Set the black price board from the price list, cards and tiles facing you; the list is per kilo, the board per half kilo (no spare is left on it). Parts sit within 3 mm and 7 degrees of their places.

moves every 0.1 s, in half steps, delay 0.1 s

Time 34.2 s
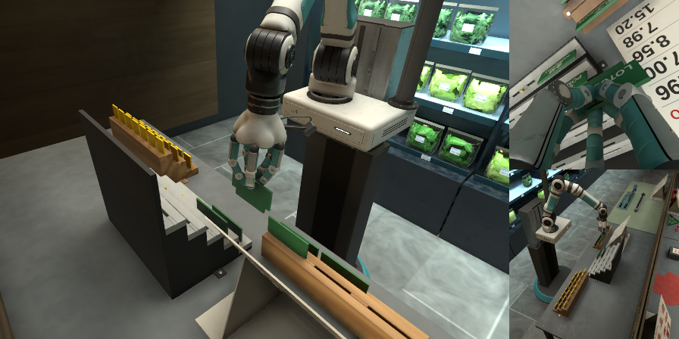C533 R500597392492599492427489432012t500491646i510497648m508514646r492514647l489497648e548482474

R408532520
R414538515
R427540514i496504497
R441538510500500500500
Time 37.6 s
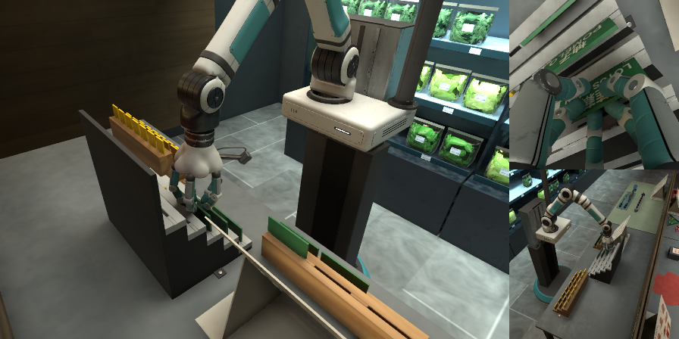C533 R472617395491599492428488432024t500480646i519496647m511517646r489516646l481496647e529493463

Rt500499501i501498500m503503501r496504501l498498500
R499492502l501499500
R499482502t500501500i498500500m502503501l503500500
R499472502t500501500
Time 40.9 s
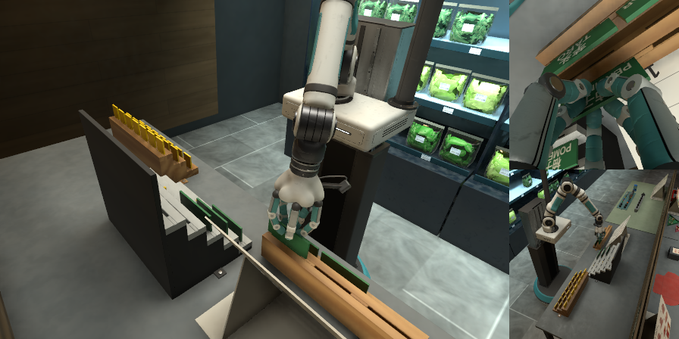C533 R525628388490599490427486433019t500483647i516495647m510514647r490514647l484495647e550489459

Rt500505500i495502499m500501499r499500499l506502499
Rt500505500i494503499m501501499l507503499
Rt500505500i494503500l506503499
Rt500506499i494502499l507503500
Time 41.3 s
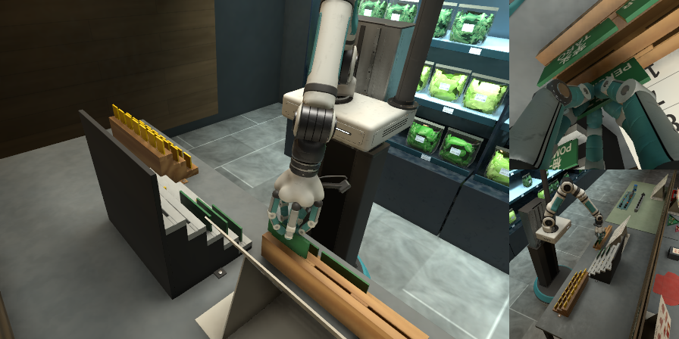C533 R525628388490599490427486433016t500489647i512496647m510515647r490515647l488496648e550489459

R499490502t500506499i492503501l508503500
R499484502t500503498i492502499m499497499r502496498l509502498
R501476503t500505497i492502495m497495498r503494497l508502494
R499470504i493502493l508502493
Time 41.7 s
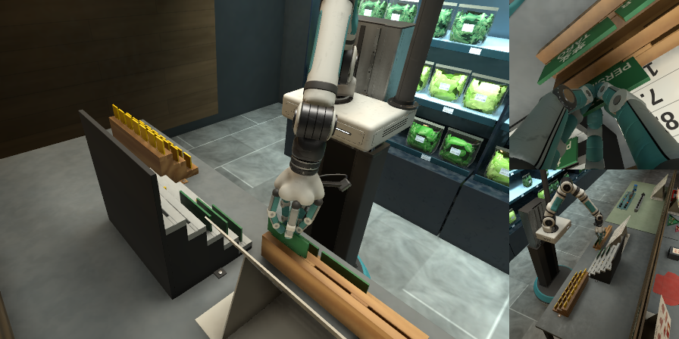C533 R524626388490599490427486433016t500490648i510497651m511516647r490516647l490497651e550489460

R489462507t500505497r503494497
R473456509m498496498l507502495
R454452511
R436450511t500503498
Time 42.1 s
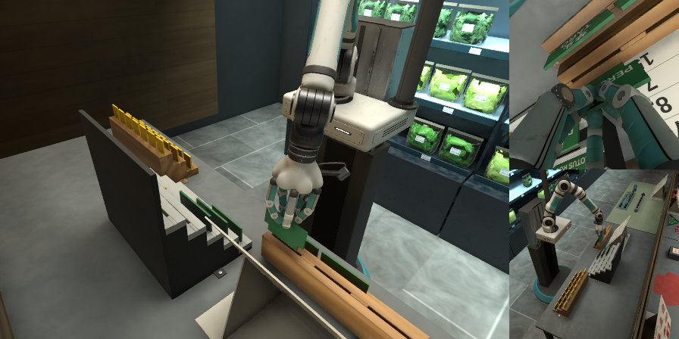C533 R522619388490599490427486433014t500491647i510498648m510515647r490515647l490497648e550486465

R424450511501500498500i494502496l506502496
R417450510
R411452510503500499500t500503498l506503496
R409456510
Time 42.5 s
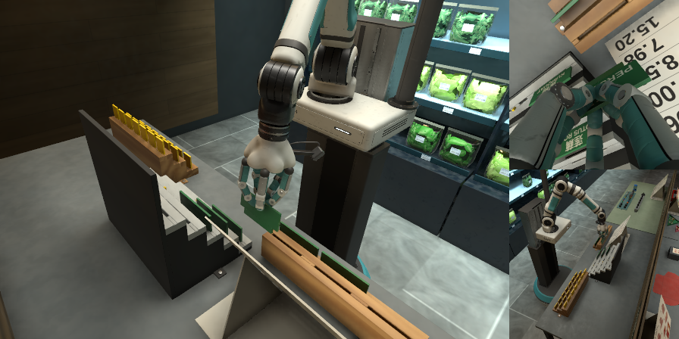C533 R506608390491599490427487433014t500491647i510497648m509515646r491515647l490497648e547485470

R408460507t500503498
R409464505
R408472503502500501500i495503497l505503497
R408478501503500499500
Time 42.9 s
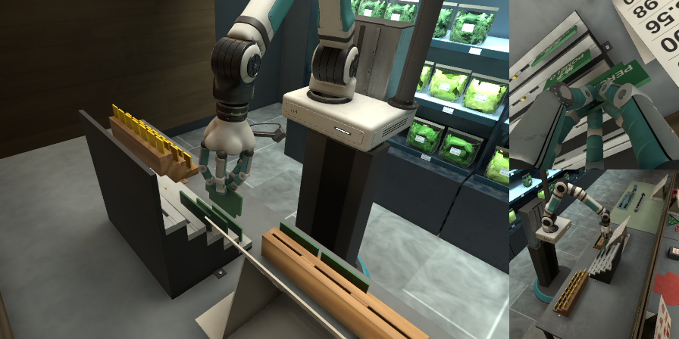C533 R488601391492599491427488433014t500491646i510497647m509515646r491515647l490497648e540486470

R420490497
R434502495
R455510494
R473514492
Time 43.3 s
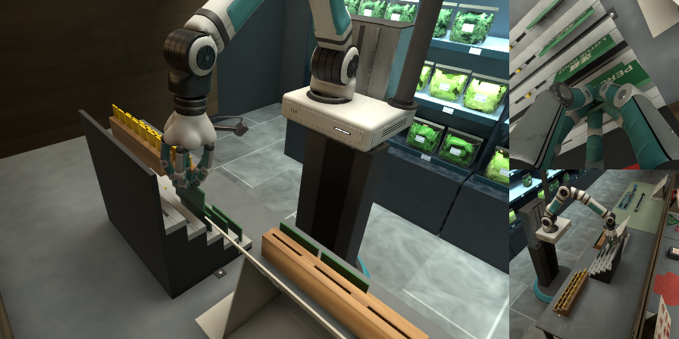C533 R468598390493599493427490432014t500491646i510498647m509515646r491515647l490498648e531491466

R489510496t500502498
Rl504504497
Ri496503497
hold
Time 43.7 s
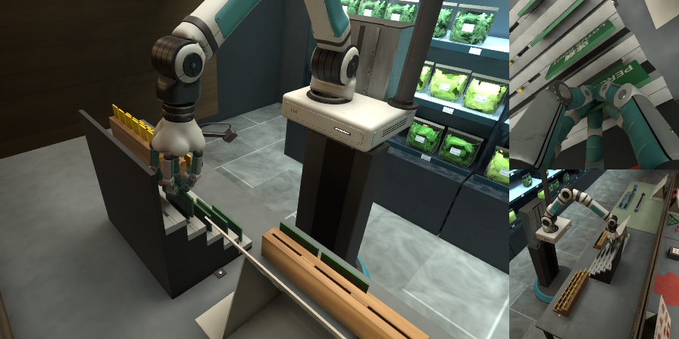C533 R465600389492599493427489433014t500490646i510498647m509515646r491515647l490498648e529493464

hold
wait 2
R499502502
R497506501
R497508501498500499500
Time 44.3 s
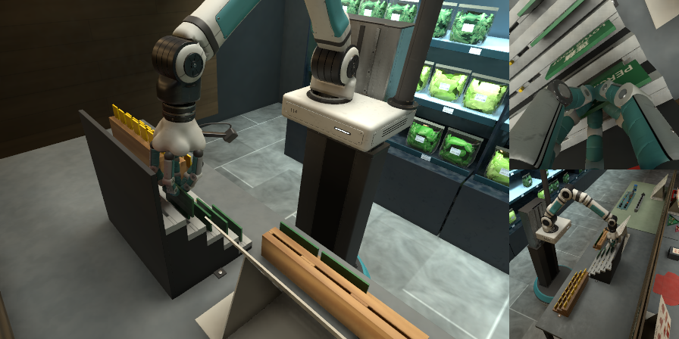C533 R465601389492599493427489433014t500490646i510498647m509515646r491515647l490498647e529493463

R499510502
R499510502
R499510502
R498514499l503504497
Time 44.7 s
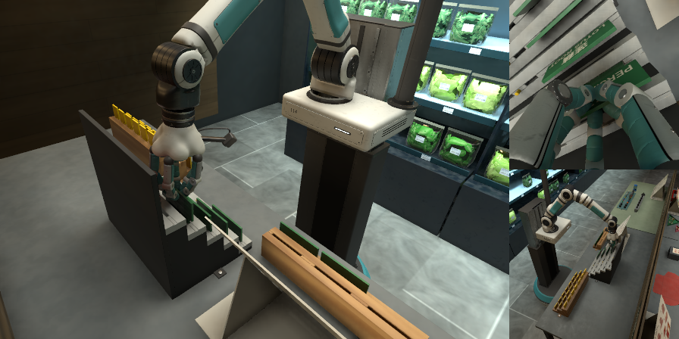C533 R464603388492599492427489433014t500490646i510498647m509515646r491515647l490498647e528494463

R496516499497500501500
R496510499
hold
hold
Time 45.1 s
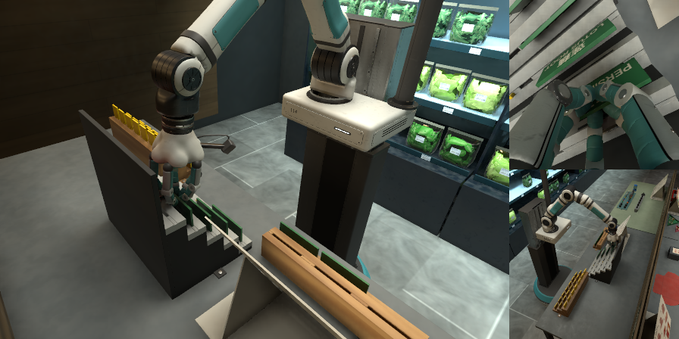C533 R464606388492599491427488433014t500490646i510498647m509515646r491515647l490498647e527495462

Ri497504498
Rt500502499
Rt500501499
Rt500497500i502502499m500498499r501497499l498503499
Rt500489500i510500500m503501499r498501499l490500500
Rt500485500i515498500m504504500r496504500l484498500
Ri515497501m505504501r495505501l485498501
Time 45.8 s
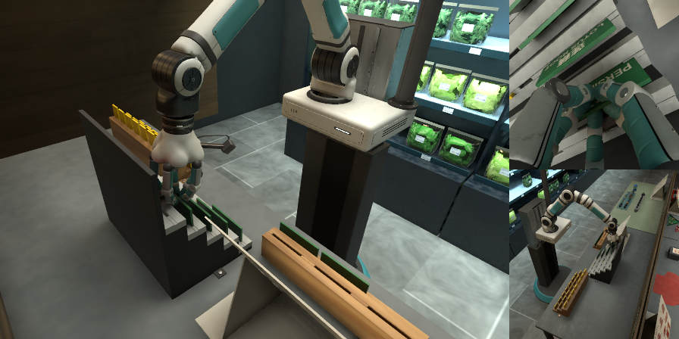C533 R464606388492599491427488433015t500489645i511497647m509515646r491515647l489497647e527495462

Ri511497501m505504502l489497501
R499498504t500498501i505498500m505505502r495505502l494497500
R499492504t500500501i500499500r495506502l500499500
R499484502i498500500m503505502l502500500
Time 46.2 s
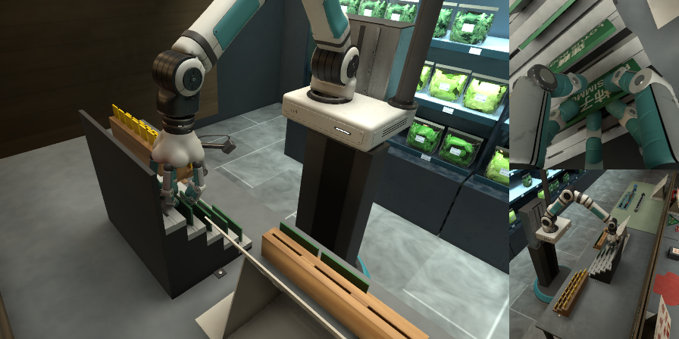C533 R464606388492599491427488433029t500475646i526494647m513517646r488516646l473494647e527495462

R499476502t500501500i497500500r497505501l503500500
R503470503m500502501l503500500
R523470502t500501500m499500500r501501500
R548478498499500502500m498498499r502498500
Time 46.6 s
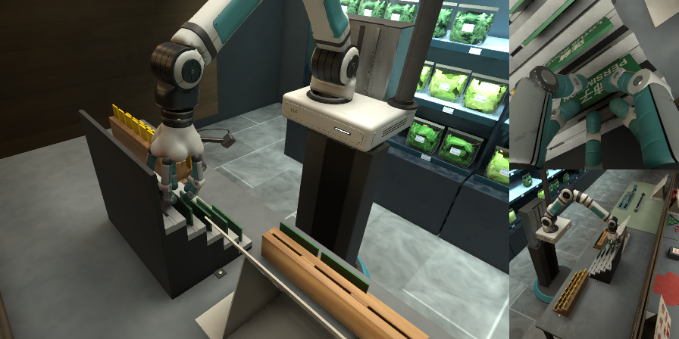C533 R464602388492599491427488433036t500475646i524494647m516521648r484522647l476493647e528494463

R572494494i499499500
R588504492r502498499l501499499
R600516489l501499500
R602522488
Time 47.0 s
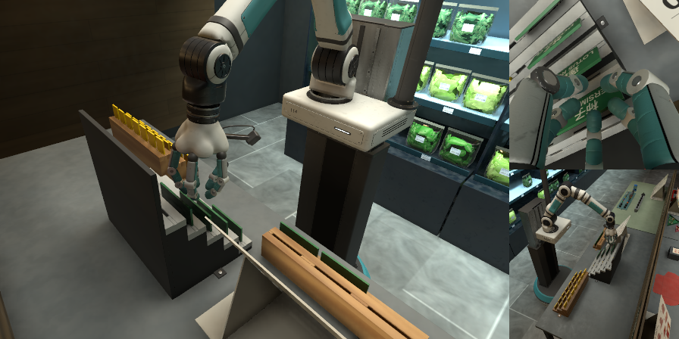C533 R478600386491599491427487433033t500476646i523493647m514519647r485520647l477493647e536490465

R602528488
R602532488500500500500
R600534488
R599536485
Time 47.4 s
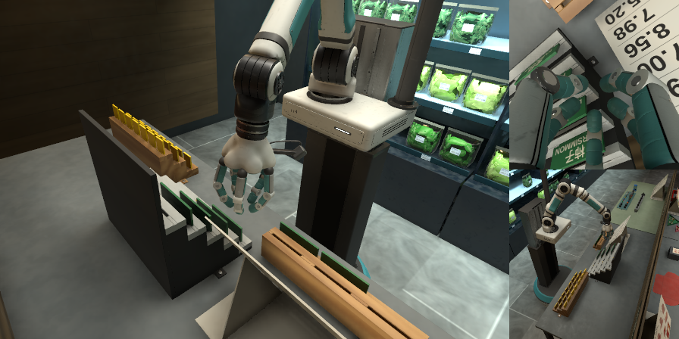C533 R501607383490599491427487433032t500476646i523493647m514519647r486519646l477493647e544487465

R599538485498500499500
R598540487
R597542486
R595544484500500500500
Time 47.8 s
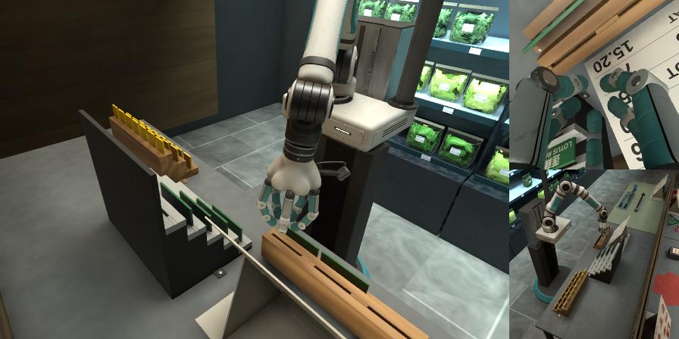C533 R520614379490599491427486433032t500476646i523493647m514519647r486519646l477493647e550488461

R595546484
R592544482497500501500
R580542484
R564538487
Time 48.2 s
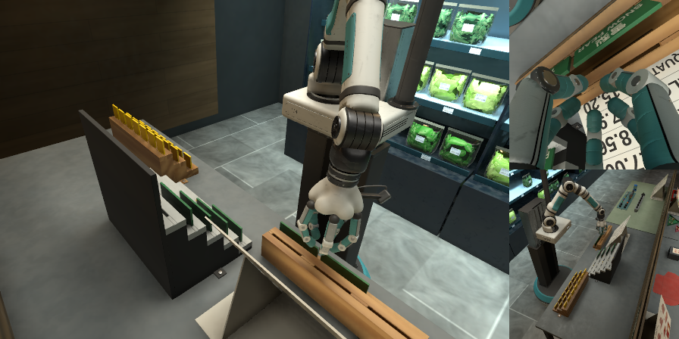C533 R543626374489599491427486433032t500476646i523493647m514519647r486519646l477493647e557492453

R545530489
R528522489
R515510495
hold
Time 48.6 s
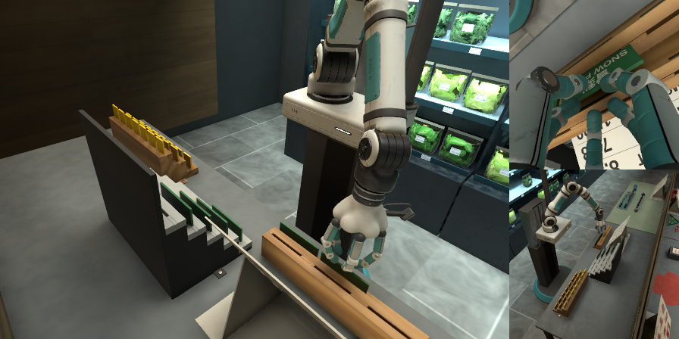C533 R554633371489599490427485433032t500476646i523493647m514519647r486519646l477493647e562496447

hold
R499498504
R499500502
R501508504501500498500
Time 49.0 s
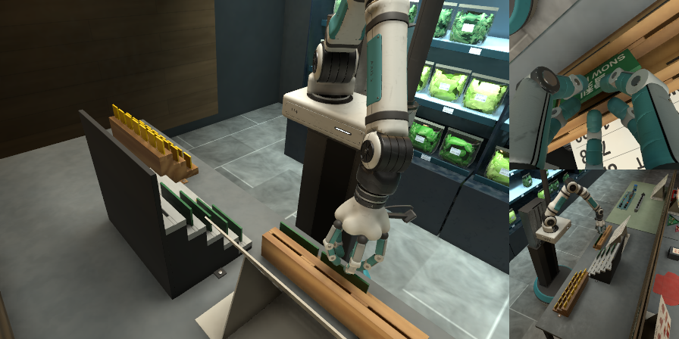C533 R554633371489599490427485433032t500476646i523493647m514519647r486519646l477493647e562496447

R501516504
R501520504
R501518503t500501500i498501500m499498500r500499500l502501500
R501512503t500504500i495502500m497496500r502496500l506502500
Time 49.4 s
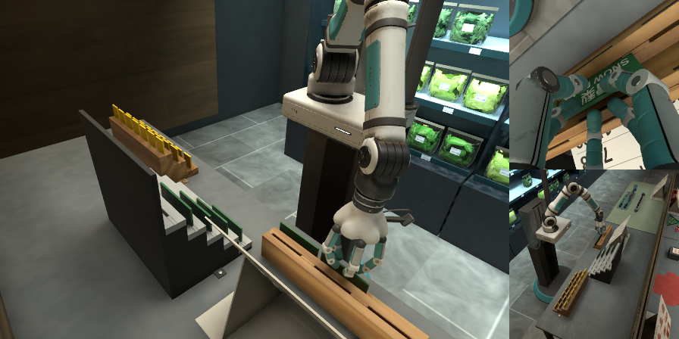C533 R554637371490599491427486433032t500476646i523493647m514519647r486519646l477493647e562498445

R499508502t500504500i495502500m497496500
Rt500505500i494502499m497496499r503497500l506502499
Rt500505500i494502499m497496499r503497500l506502499
Rt500505500i495501500m497496500r503497500l505502500
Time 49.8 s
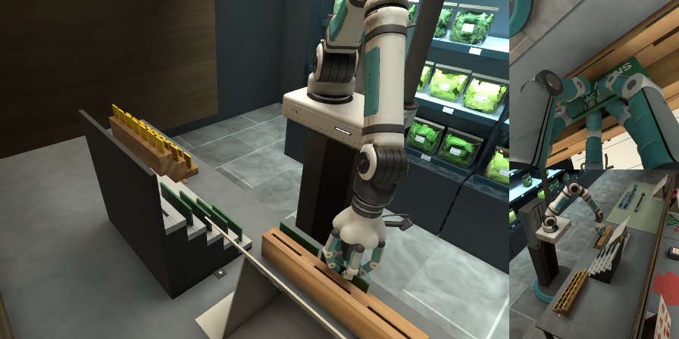C533 R554639371490599491427486433023t500480646i518495647m511515647r488516646l483494647e562499444

Rt500505500i495501500m501500500r502496500l505502500
Rt500505500i495502500m501501500r503496500l505502500
Rt500505500i494503499r500500499l506502499
Rt500505500i494503499r499500499l506503499
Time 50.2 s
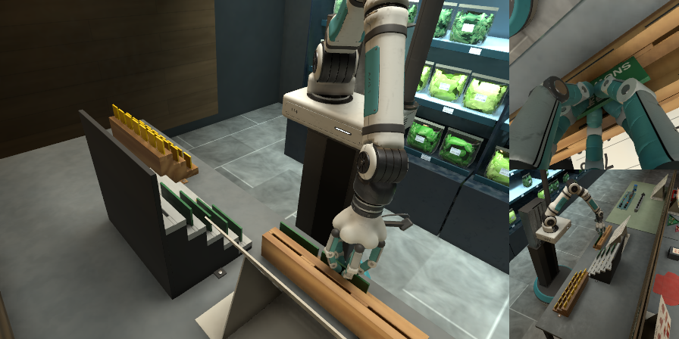C533 R554639371490599491427486433017t500487647i513495647m511515647r491514647l488495648e562499444

Rt500505500i493503500l508503501
R501492503t500506500i492503502l508503501
R501484504t500507499i492502501
R499476504t500505496i492502494m497494497r503494497l510503493
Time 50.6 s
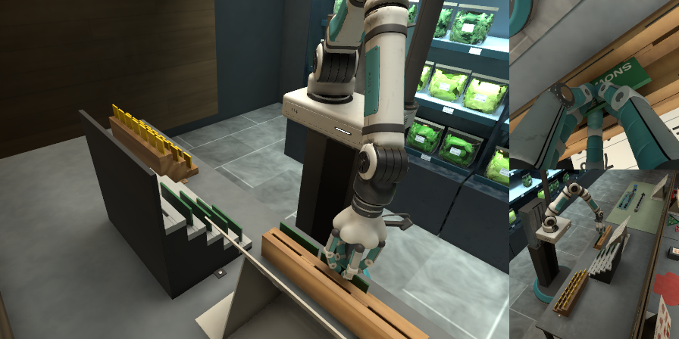C533 R554639371490599491427486433018t500489649i510497650m511516647r490516647l490497651e562499444

R501468504t500505495i492502492
R509458512
R517448523t500505497
R514430533
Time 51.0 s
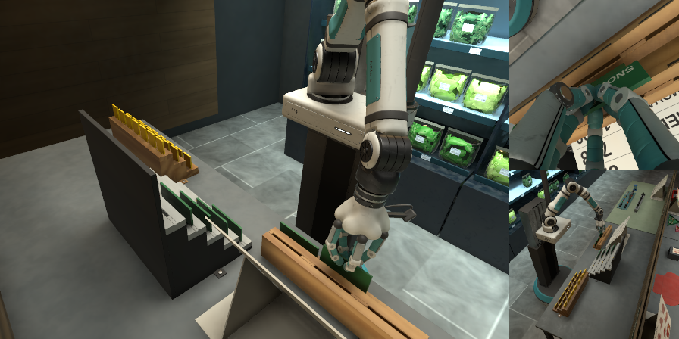C533 R555632372490599490427486433015t500490647i509498648m510515646r491515646l492498649e562495448

R502414537499500502500t500504498i494502496l508502496
R477408539l507503496
R454410534499500502500
R430420528497500501500
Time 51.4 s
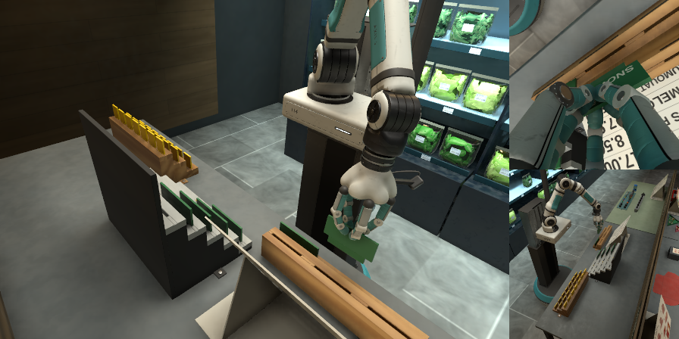C533 R555615379489599490427485433015t500490647i509498647m510515646r491515646l492498649e562486463

R416432520
R405444514499500504500t500503498i494503497
R400452511
R395460507499500504500l506503496
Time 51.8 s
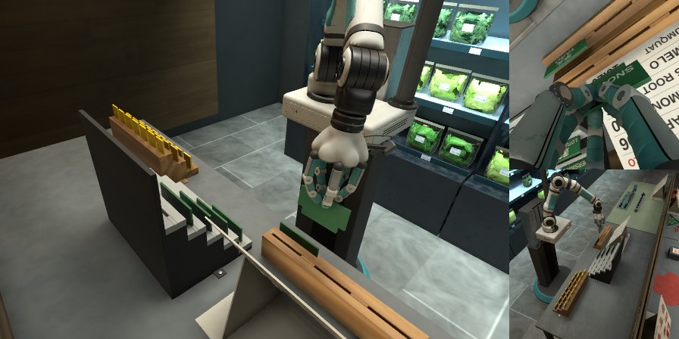C533 R538600383488599488427483433015t500490647i509498647m510515646r491515646l492498649e558481475

R394466504499500504500
R392472503499500504500t500503498l506504496
R392474503497500503500i495503496
R391478501496500505500
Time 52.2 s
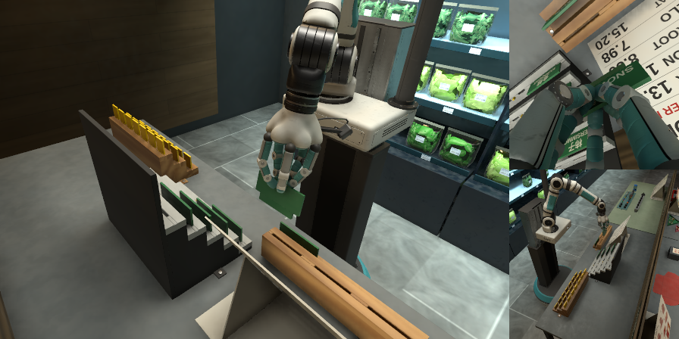C533 R515593384486598487428481433015t500490647i509498648m510515646r491515646l491498649e553481476

R391482501t500503498
R392486499499502504500i495503497
R390488498499502504500
R390492498497500503500l505504496
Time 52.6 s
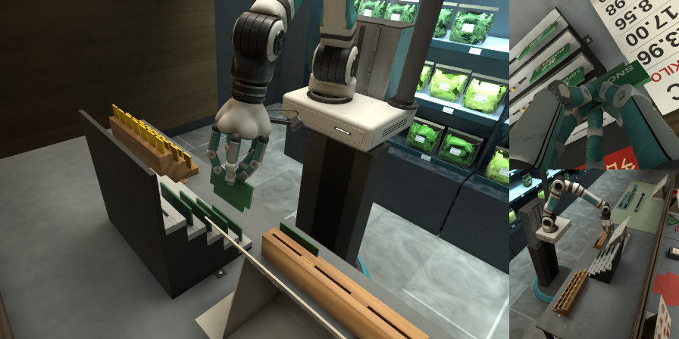C533 R491589383485598485428479434015t500490646i509498647m510515646r491515646l492498649e545483473

R394496500497500503500
R406500502499500504500
R421504501499500504500t500502498i496504497
R442506502
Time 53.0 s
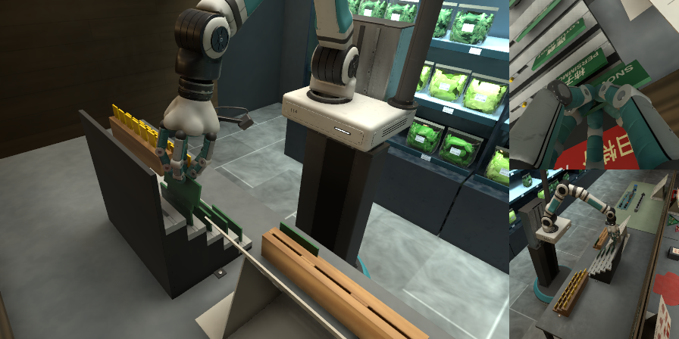C533 R468589383483597484428477434015t500490646i509498647m510515646r491515646l491498648e535488468

R460508505l505505497
R479504505
hold
hold
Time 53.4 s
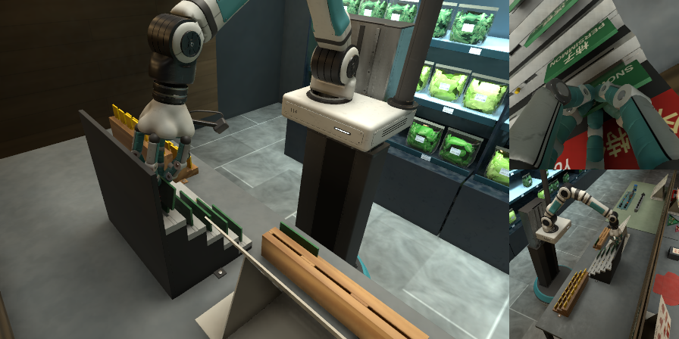C533 R458590383483597484429476434015t500489645i509498647m510515646r491515646l491498648e530491466

hold
hold
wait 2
R501500503502502501500
R501504503502504501500
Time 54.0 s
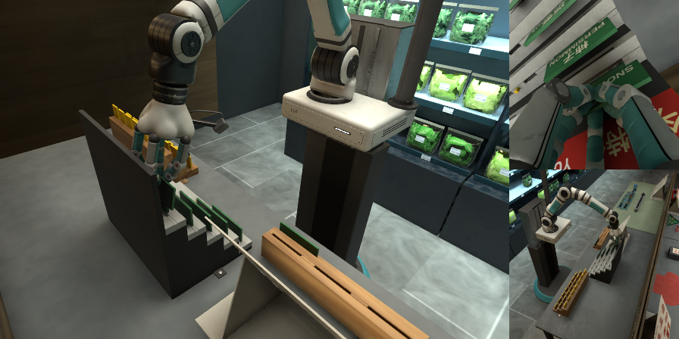C533 R458590383482597483429476434015t500489645i509498647m510515646r491515646l491498648e531491466

R501508503
R499508504
R499508504
R499508502499500502500
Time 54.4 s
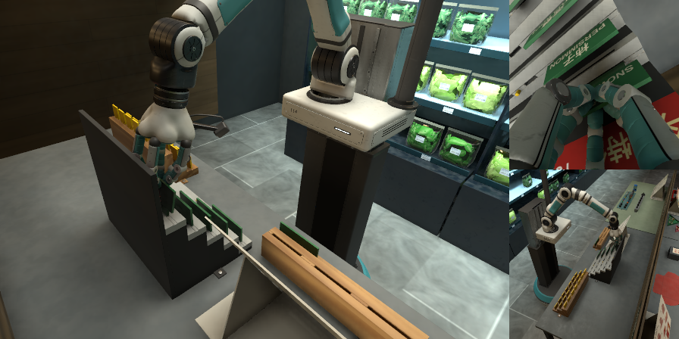C533 R458592383482597485428476435015t500489645i509498647m510515646r491515646l491498648e530492465

R498508499494500506500
R496506499487500512500
R496506501486500516500l504505497
R496508499486500516500
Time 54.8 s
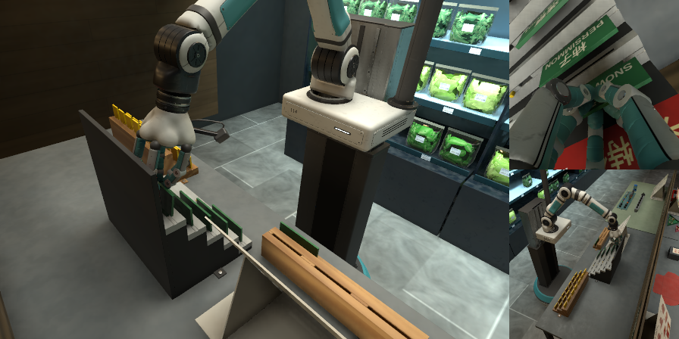C533 R457594382477595480429470437016t500489645i509498647m510515646r491516647l492498648e531491466

R496510499486500516500
R494508498486500514500
R496502501490500509500t500502498i497505498
hold
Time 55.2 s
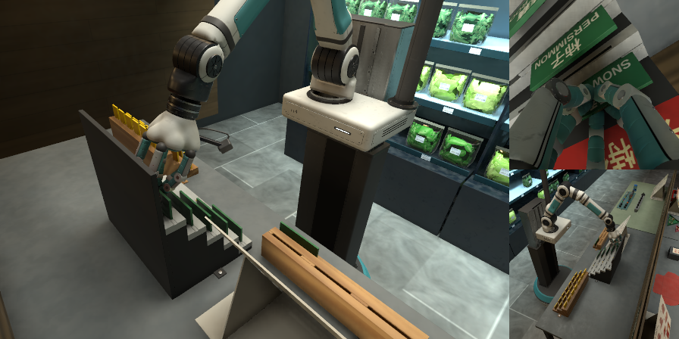C533 R456596381467590471433456440019t500489646i509497647m510518648r491518648l492497648e533489468

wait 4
Ri498505498
hold
Rl503507498
hold
hold
hold
Rt500502499
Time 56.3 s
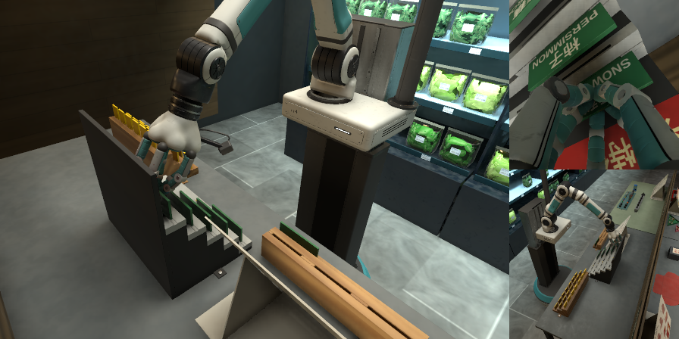C533 R456596381465589470434454441020t500488645i509497647m510518648r491519648l492497648e534489468

hold
hold
Ri498506498
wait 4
Rl502507498
hold
Rt500498499i502504499m499494497r501493497l497506499
Rt500490500i511501500m501498498r498497498l488503500
Rt500485500i517499501m503500499r496500499l481501500
R497500501t500486500i517498501m504501499r495501499l480501500
Rt500493500i514498501l483499500
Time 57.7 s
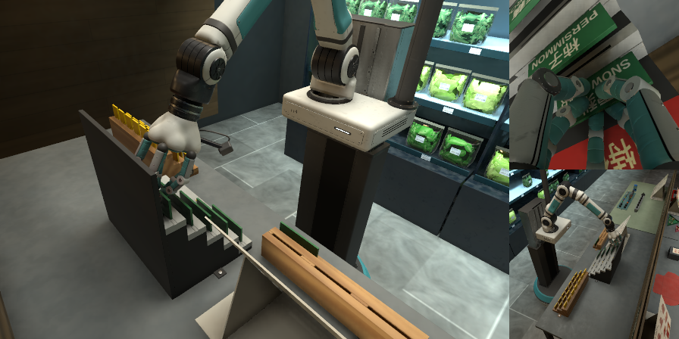C533 R456596381465589470434454441028t500477645i518496646m511518646r489519647l483496647e534489468

Rt500499501i508498501m505502501r496501500l490498500
R497492501i504498500l495498499
R497484501t500502501i501498500l499497499
R499474502i498499500m503504501l504499500
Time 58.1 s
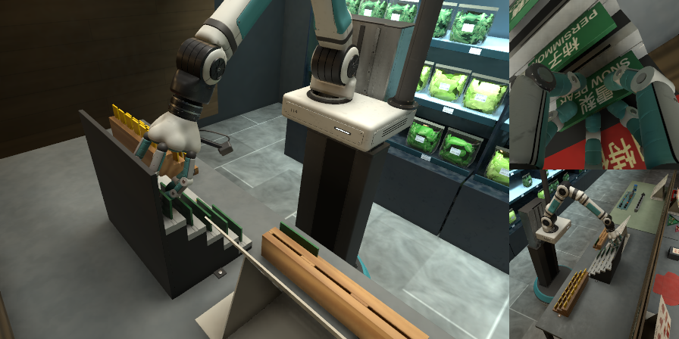C533 R456596381465589470434454441032t500473646i527493647m514517646r485518646l471494646e534489468

R500468506t500502500i496501500l505500501
R499474525m501505501
R500486551503500499500i497501500r501501501l503501500
R504500578503500497500m499501501l502500500
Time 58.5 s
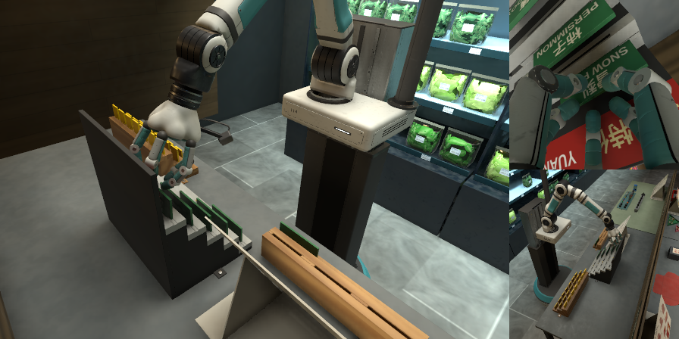C533 R456591384465589470434454441034t500475646i524493647m516520647r485519646l475493647e536487471

R504510595504500495500m498499500
R505518604505500493500t500501501m498498500
R505524608507500492500l501499500
R503528610507500492500i499499500
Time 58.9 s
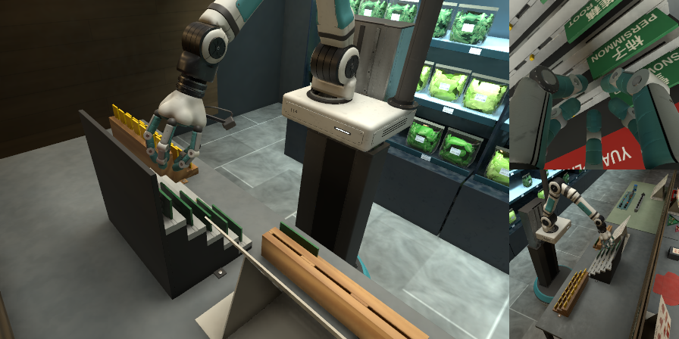C533 R457594404468591472432458439033t500476646i523493647m514520647r486520647l477493647e539483480

R501530609507500492500
R501532607507500492500
R501534607510500491500
R501536607510500491500
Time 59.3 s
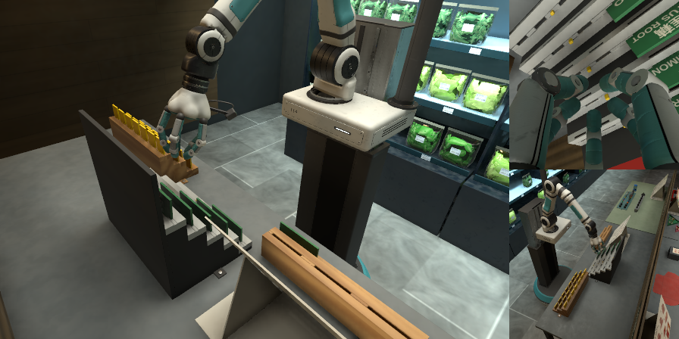C533 R458601428474594477430465437032t500476647i522492647m514519647r486519647l477492647e541481488

R498538606507500492500
R496540605507500492500
R496542605510500491500
R495544602510500491500
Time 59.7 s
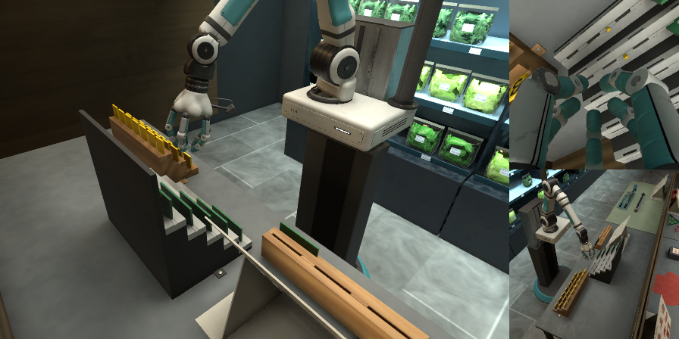C533 R457610451481596482428474435032t500476647i522492647m514519647r486519647l477492647e539480492

R491548601507500492500
R486552597506500494500
R484556592506500494500
R480556578506500496500
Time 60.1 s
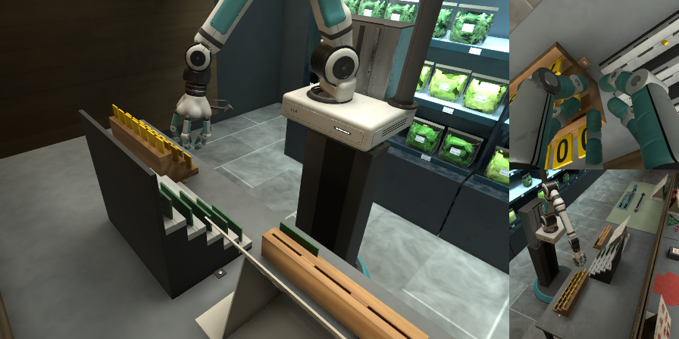C533 R456620470486598486428480434032t500476647i522492647m514519647r486519647l477492647e531483495

R477552562505500498500
R479542541505500498500
R483532524
R491518512
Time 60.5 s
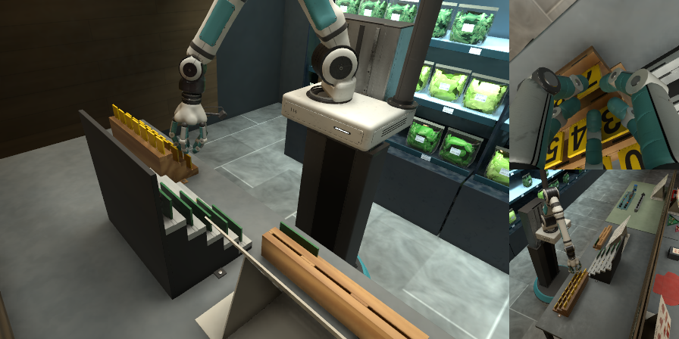C533 R450632484489599490427485433032t500476647i522492647m514519647r486519647l477492647e519488498

hold
hold
hold
hold
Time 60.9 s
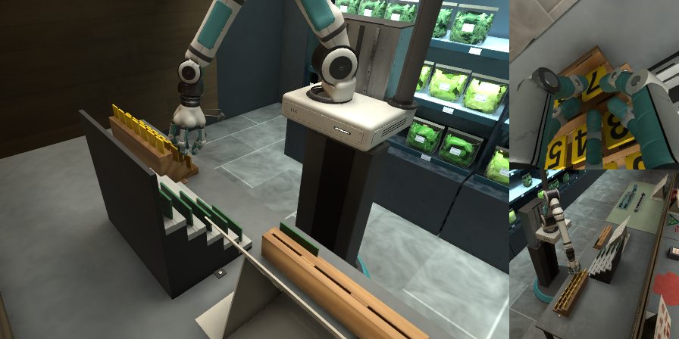C533 R450633485489599490427485433032t500476647i522492647m514519647r486519647l477492647e516489498

R501498498
hold
R503498499
hold
hold
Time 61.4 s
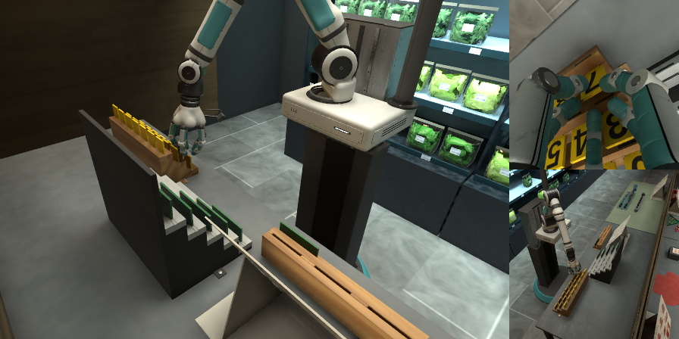C533 R450633484489599490427485433032t500476647i522492647m514519647r486519647l477492647e517489498

hold
R503508503
R505518504501500498500
R505522504
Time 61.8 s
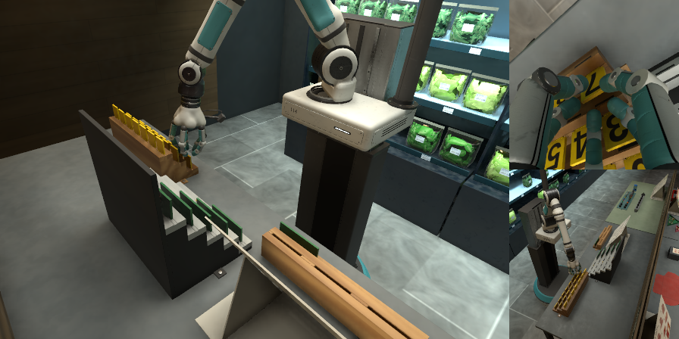C533 R450635485489599490427486433032t500476647i522492647m514519647r486519647l477492647e516490498

R501518503t500502500i498501500m499498500r502498500l502501500
R501512503t500506500i495502500m497495500r504495500l505502500
R502508501i495502500l505502500
Rt500506499i495502499m496495499r504495499l506502499
